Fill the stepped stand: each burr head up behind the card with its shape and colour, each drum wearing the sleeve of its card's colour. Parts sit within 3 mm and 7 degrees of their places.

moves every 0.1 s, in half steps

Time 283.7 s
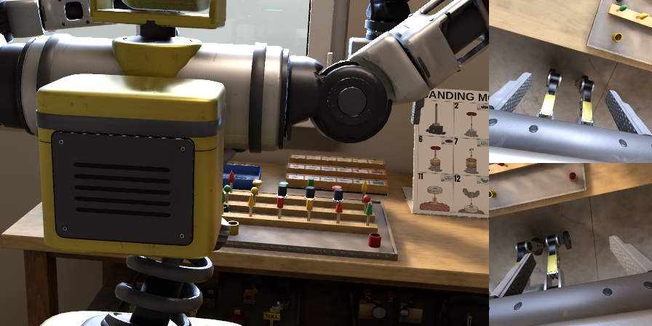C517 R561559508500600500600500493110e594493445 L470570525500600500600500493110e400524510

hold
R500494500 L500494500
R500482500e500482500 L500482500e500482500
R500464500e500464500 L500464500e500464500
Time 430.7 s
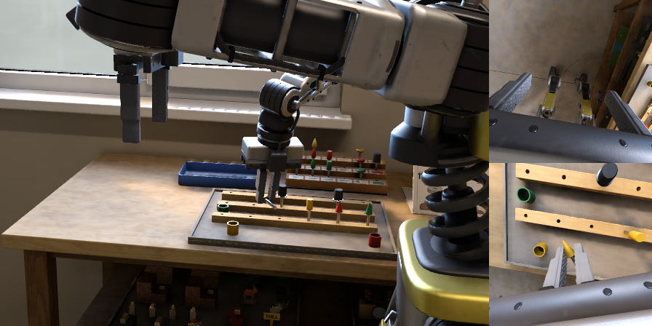C517 R517612548493598517597503526013e572530585 L473553454500600500516500599110e482507383

R493556464500510500500
R497550482e471532492
R499540492e482518495
R500526496
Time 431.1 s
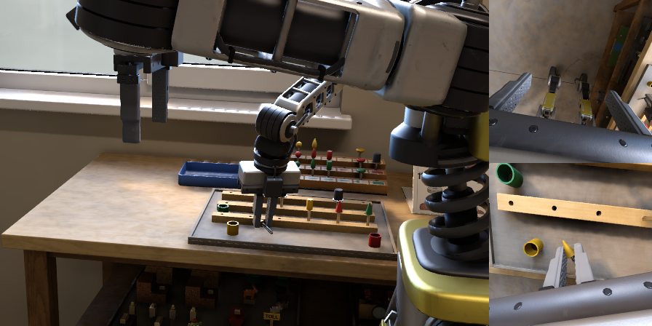C517 R517622544493598518597503523013e565538583 L473553454500600500516500599110e482507383

R500516498
hold
hold
R500500500
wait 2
R500504500
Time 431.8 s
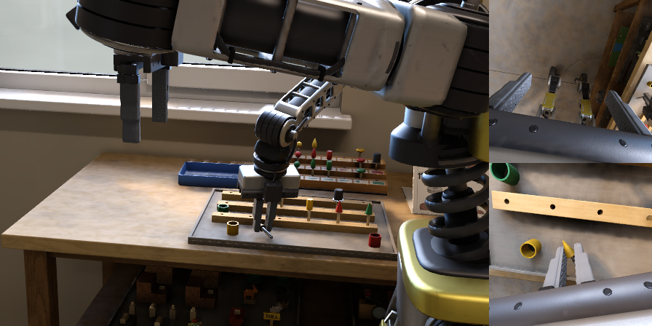C517 R517623544493598518597503523013e565539583 L473553454500600500516500599110e482507383

R500510502
R500510500
R500508500
hold
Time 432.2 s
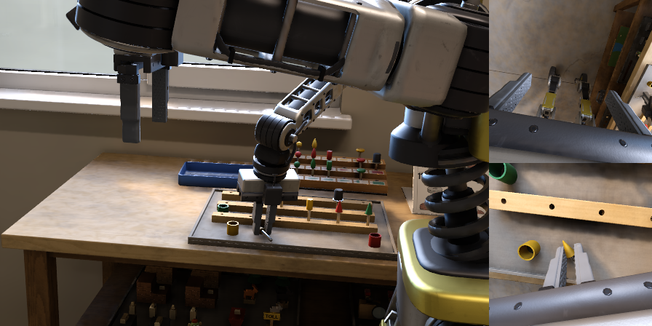C517 R516625544493598517597503523013e564539582 L473553454500600500516500599110e482507383

R502502500
hold
hold
R500500500500500500513
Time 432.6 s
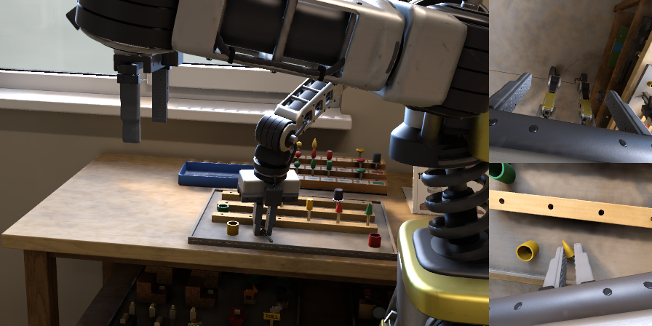C517 R517626544493598517597503523013e564540582 L473553454500600500516500599110e482507383

hold
hold
hold
hold
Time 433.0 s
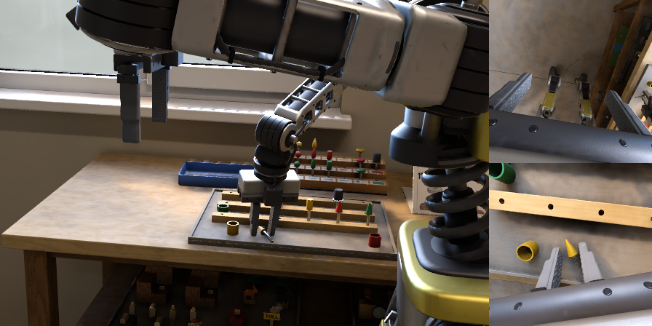C517 R517626544493598517597503523026e564540582 L473553454500600500516500599110e482507383

R500492500
R500480500
R500472500
R500468500
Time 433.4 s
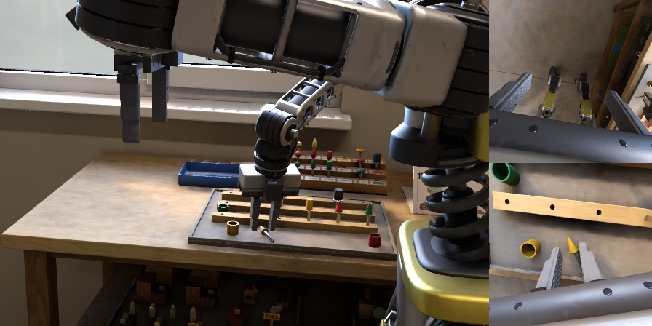C517 R517622544493598517597503523026e565538583 L473553454500600500516500599110e482507383

R498472502
R500482500
R500492500
hold
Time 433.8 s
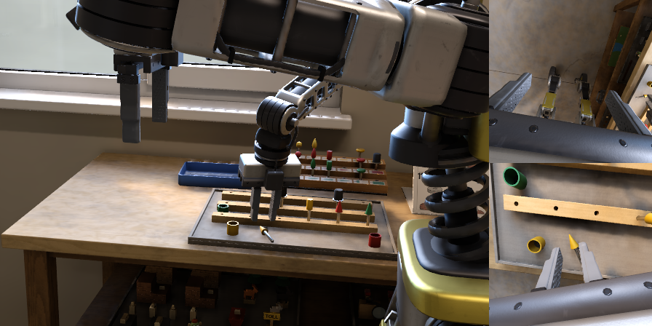C517 R517618545493598517597503523026e566536583 L473553454500600500516500599110e482507383

hold
R500500500498500500500
R500500500494500498500
R500500498486498497500
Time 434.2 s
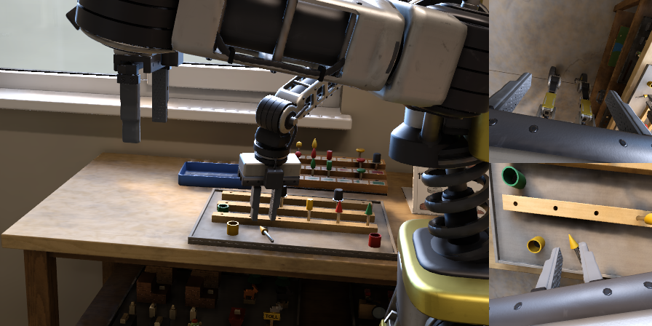C517 R517618545494599515597503523026e567535584 L473553454500600500516500599110e482507383

R500500498480496496500
R502500498475494492500
R502500498471494490500
R502500496467494491500
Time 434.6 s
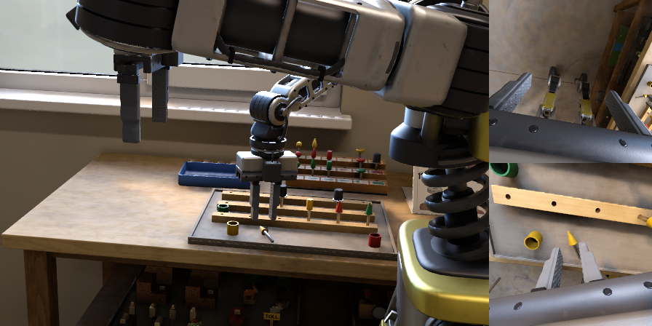C517 R517618544499600497597502526026e570532584 L473553454500600500516500599110e482507383

R504498496465492489500
R504498496467492489500
R504498496467494489500
R504498496467494489500
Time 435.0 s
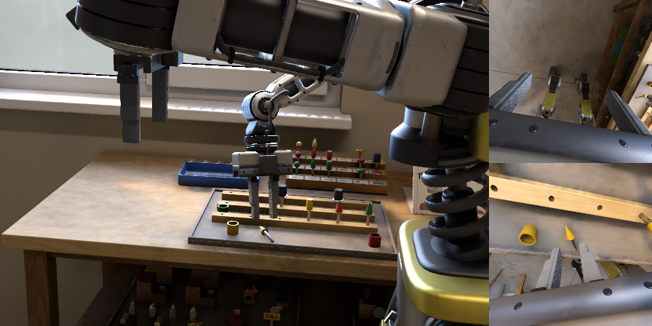C517 R518617543508596472595501530026e571530585 L473553454500600500516500599110e482507383

R504498496467492489500
R504496496469492488500
R502496496471492488500
R502496496475494490500
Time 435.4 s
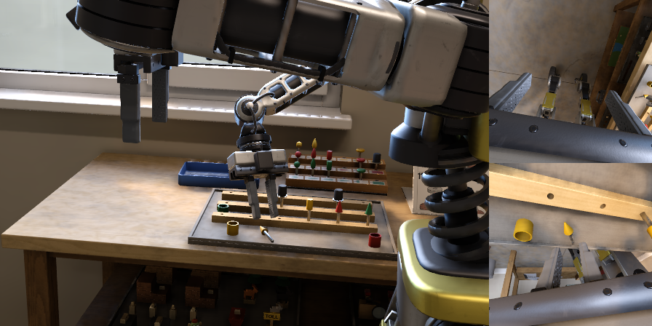C517 R518616542519584449593501536026e569533584 L473553454500600500516500599110e482507383

R502496498479496492500
R502496500483496493500
R502498502488496495500
R502502502494498496500
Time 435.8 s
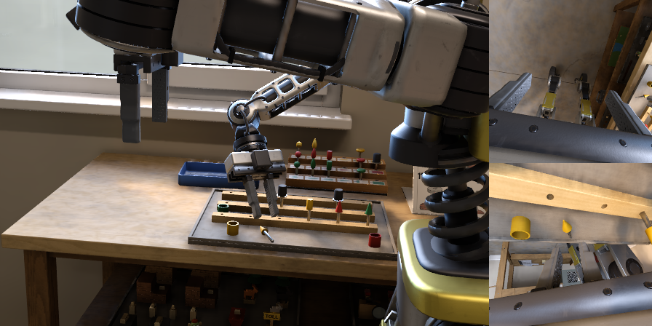C517 R519616542524577441592501538026e566535584 L473553454500600500516500599110e482507383

R500506502498500498500
hold
hold
hold
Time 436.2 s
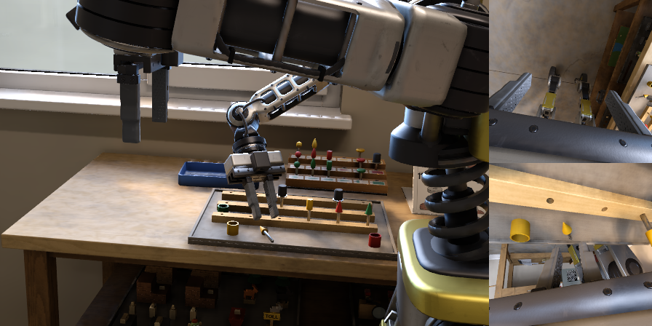C517 R519616543524576440592500538026e566536583 L473553454500600500516500599110e482507383

R502510500
R502520500500498500500
R502526498
R500526498
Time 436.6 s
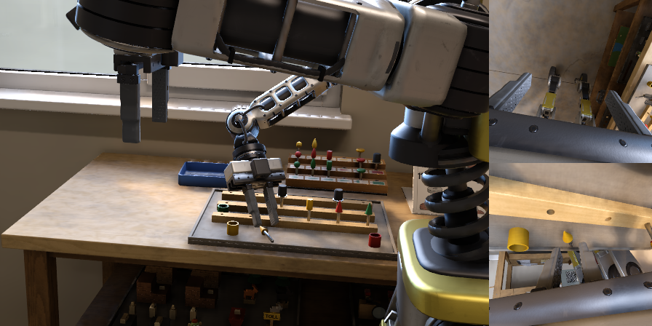C517 R519620542525576440592500539026e565538583 L473553454500600500516500599110e482507383

R500524500
R500518500
R500512500
R500508500
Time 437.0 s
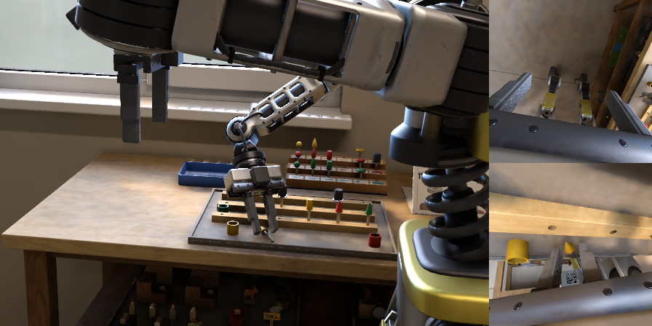C517 R519624542525576440592500539026e563540582 L473553454500600500516500599110e482507383

hold
hold
R500500500500500500482
hold
hold
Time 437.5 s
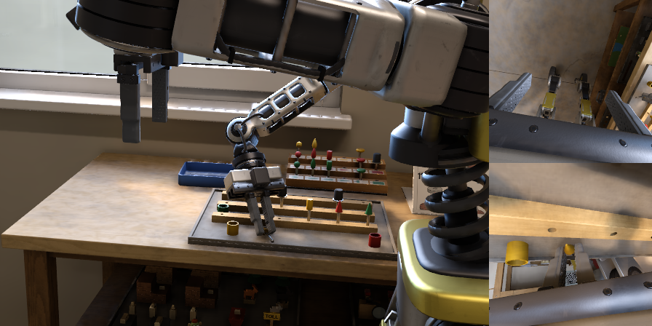C517 R519625542525576440592500539014e563541582 L473553454500600500516500599110e482507383

hold
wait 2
R500490500
R500478502
R500460504504502502500
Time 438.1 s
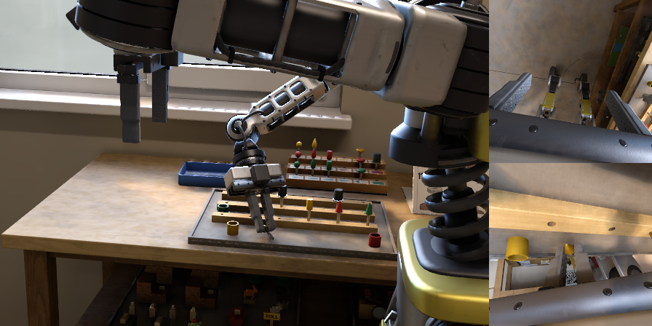C517 R519623542525576440592500539013e564539582 L473553454500600500516500599110e482507383

R504444506506502502500
R518434523512504505500
R531430542519506507500
R547444561525508508500
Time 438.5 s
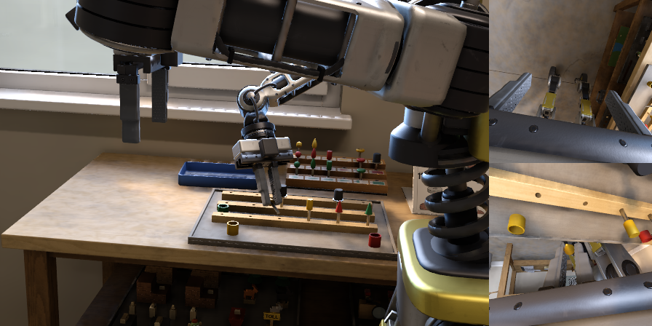C517 R523609548520583448593500536013e574528585 L473553454500600500516500599110e482507383

R556460574529508510500
R559476582531508512500
R557488582533508509500e567438481
R553496582533508509500
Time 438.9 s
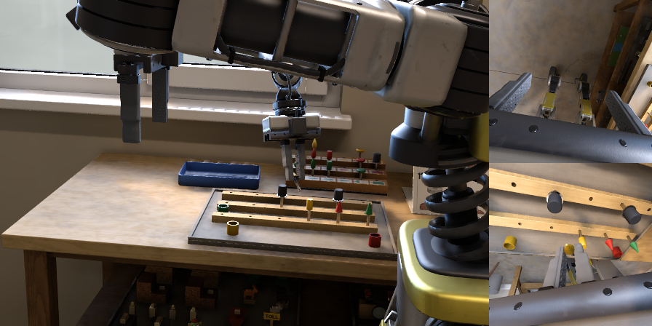C517 R535603565510594468595500530013e590511582 L473553454500600500516500599110e482507383

R548500580533510509500
R546502581533510507500
R544502579535508507500
R542500581535508507500
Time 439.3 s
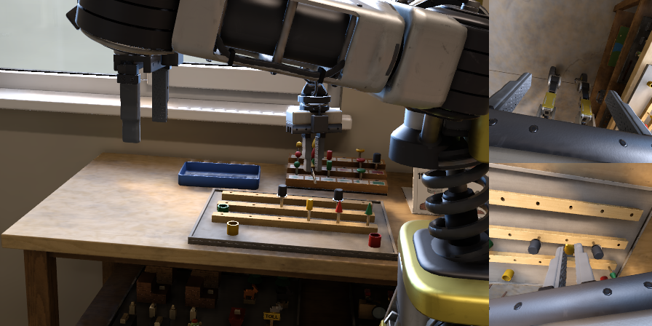C517 R545603582502600492597500523013e598502577 L473553454500600500516500599110e482507383

R542500579535510507500e527474482
R540500581535510507500
R539498583535510507500
R539498585535510505500
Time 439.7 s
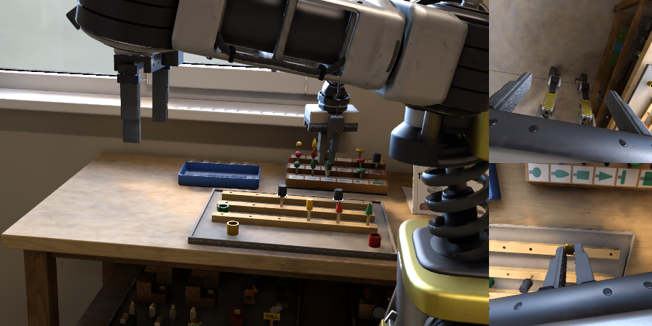C517 R554603600497598518599500516013e603496574 L473553454500600500516500599110e482507383

R537498585534510503500
R537498589534508503500e512508497
R538496595534508503500e516518499
R538494599534510503500
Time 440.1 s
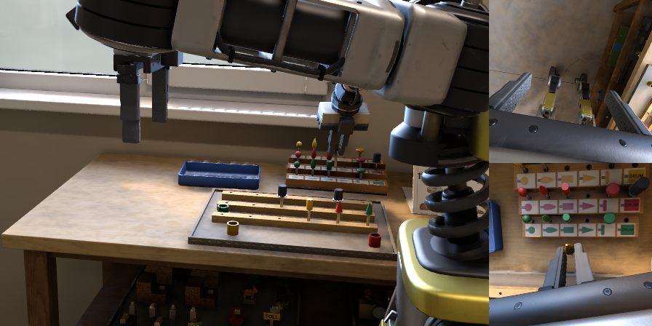C517 R562602620496590542600500509013e605498573 L473553454500600500516500599110e482507383

R536494602534510501500
R532496598530508502500
R527498590526506500500
R524500578520504500500
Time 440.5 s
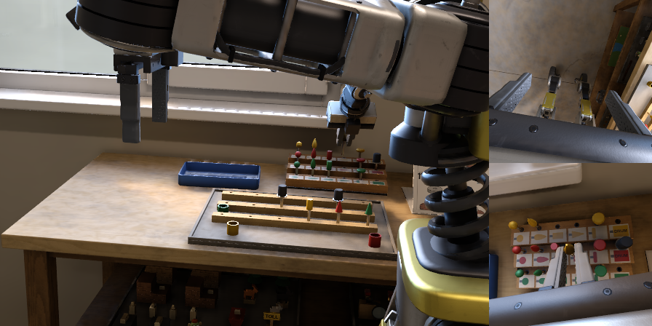C517 R570602641499579562600500503013e604503575 L473553454500600500516500599110e482507383

R517504565514502501500
R514510549508502499500
R509516533504502500500
R503516518
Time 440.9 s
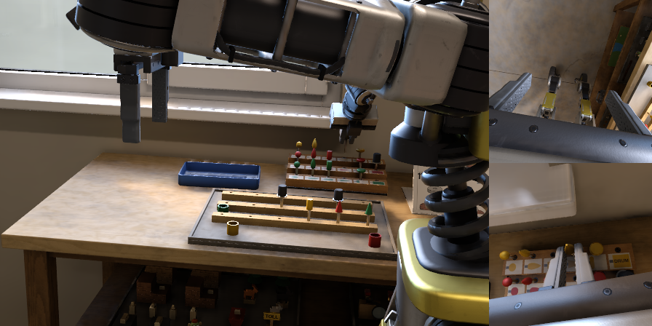C517 R573604653499574567600500501013e601508578 L473553454500600500516500599110e482507383

R500512506
hold
R500502498
hold
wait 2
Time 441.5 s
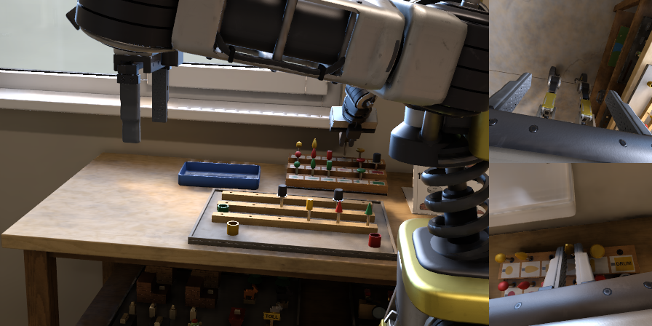C517 R573606653500574567600500501013e600509578 L473553454500600500516500599110e482507383

R500504500
R498506500
R498510500
R500510500
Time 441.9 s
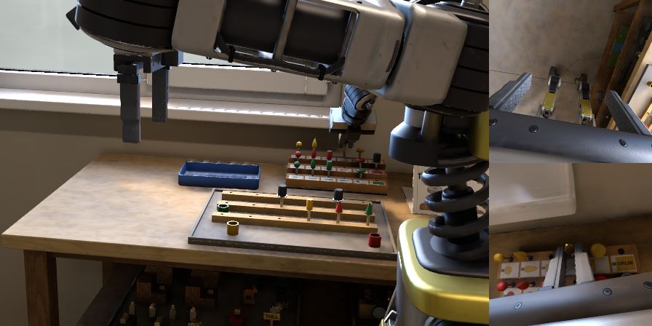C517 R573607653500574567600500501013e599510579 L473553454500600500516500599110e482507383

R500510500
R500510500
R500512500
R500512500
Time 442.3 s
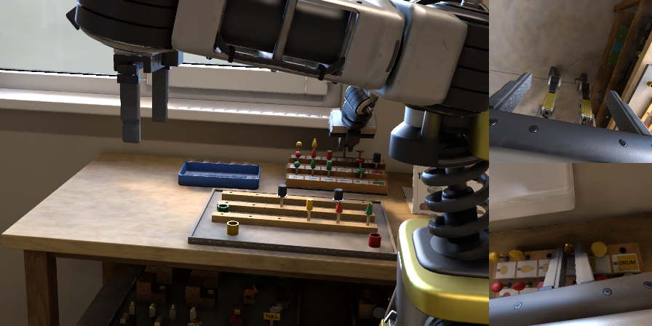C517 R573609653499574567600500501013e598512579 L473553454500600500516500599110e482507383

R500512500
R500510500
R500508500
hold
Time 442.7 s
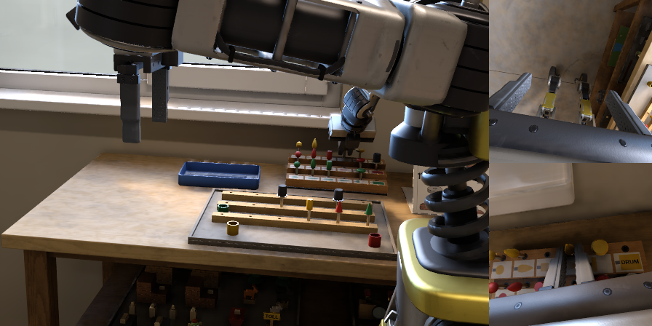C517 R573612653500574567600500501013e597513580 L473553454500600500516500599110e482507383

R500502500
hold
hold
R500500500500500500510
R500500500500500500507
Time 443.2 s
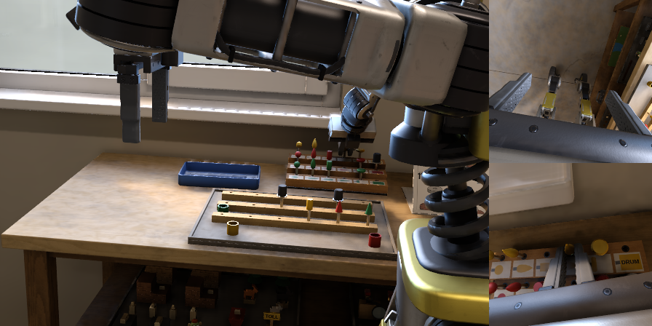C517 R573612653500574567600500501018e597513580 L473553454500600500516500599110e482507383

hold
hold
R500498500
R500490500
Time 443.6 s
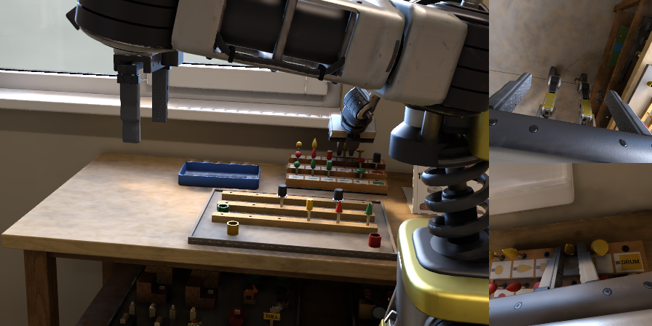C517 R573612653499574567600500501020e597513580 L473553454500600500516500599110e482507383

R500478500e515490493
R502462500e525484488
R497456492e525476486
R490472473498496500500
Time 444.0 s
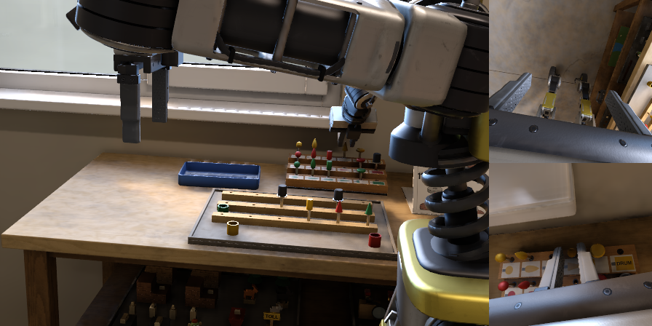C517 R573605653500574567600500501020e601509578 L473553454500600500516500599110e482507383

R480492449496492500504
R472500428494486498500
R465502414492482499500
R461502407490480499500
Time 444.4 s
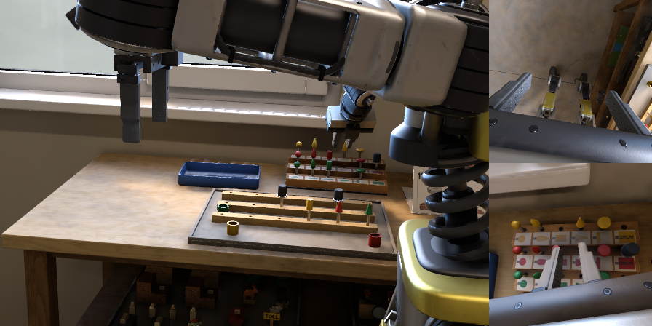C517 R567604638494577564599499511024e606505575 L473553454500600500516500599110e482507383

R454502403488476499500
R450502402486474497500
R450504404484472497500e502488496
R446504404484470495500e496492500
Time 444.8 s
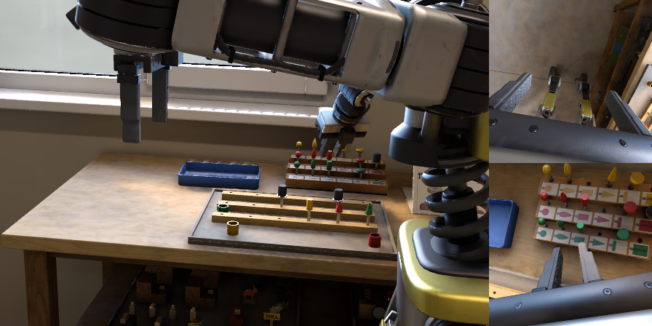C517 R556604616484583553596500530024e608502573 L473553454500600500516500599110e482507383

R445504406486470495500
R441504406485470493500
R439502408485470493500
R437502411485470493500
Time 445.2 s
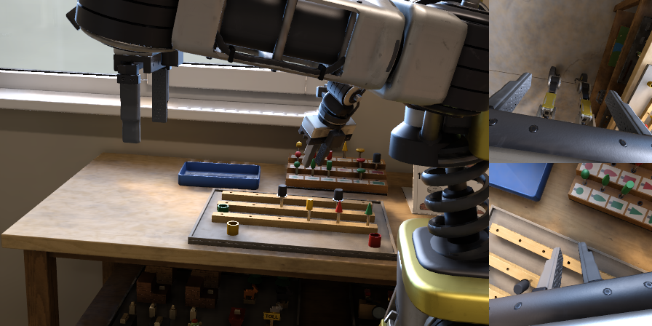C517 R544604596477589539586500551024e603501575 L473553454500600500516500599110e482507383

R435502413487472493500
R433502415487474491500
R434502419489476491500
R436502427491480493500
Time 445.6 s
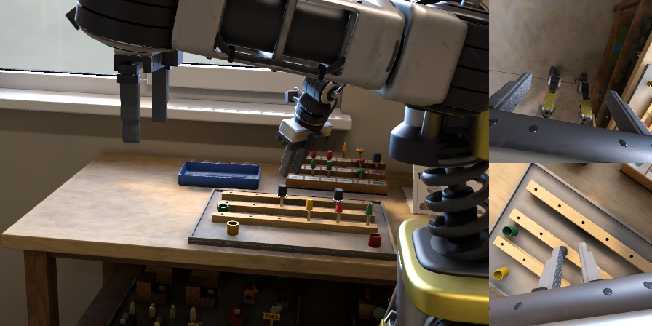C517 R529605577477594526574500567024e594507580 L473553454500600500516500599110e482507383

R441500436494482494500
R448500448496486496500
R455500457496492498500
R463500467498496498500
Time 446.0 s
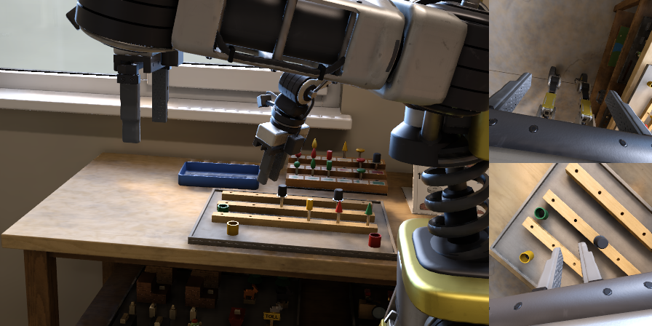C517 R519605566477595521567500574024e585516584 L473553454500600500516500599110e482507383

R472500476
R483500483500498500500
R489500491
hold
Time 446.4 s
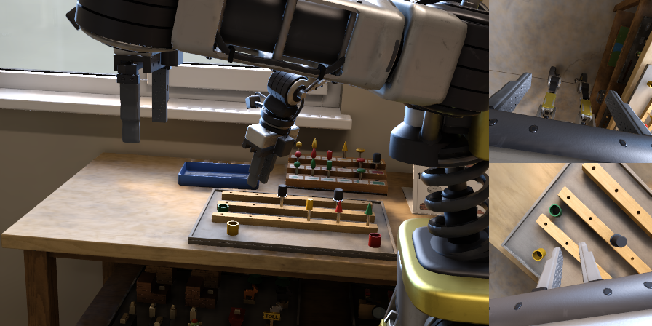C517 R513605561478595520566500575024e581521585 L473553454500600500516500599110e482507383

hold
hold
B494500500
B480500500
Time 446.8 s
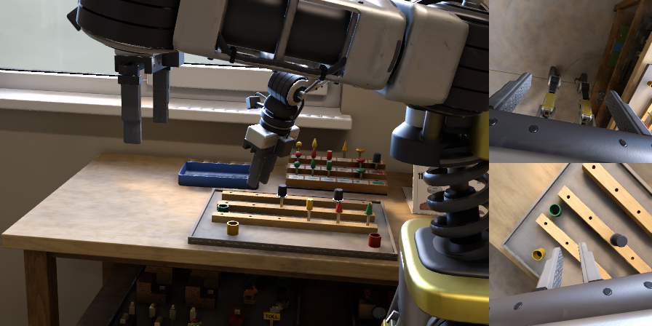C517 R514605561478596520566500575024e581521584 L475553454501600500516500599110e483507382

B465500501
B454500501
B450500501
B455500500
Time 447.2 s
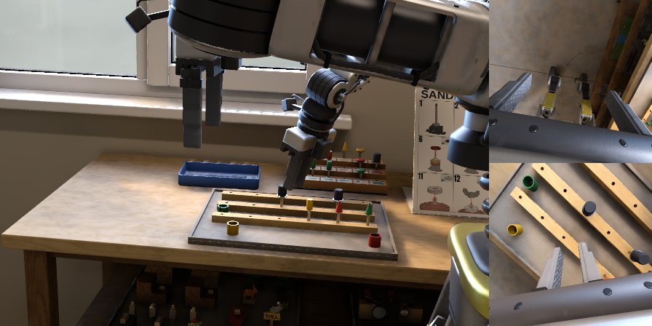C517 R534605557477595520566500576024e599521582 L495553450500600500515500599110e501507379

B468500500
B486500500
hold
hold
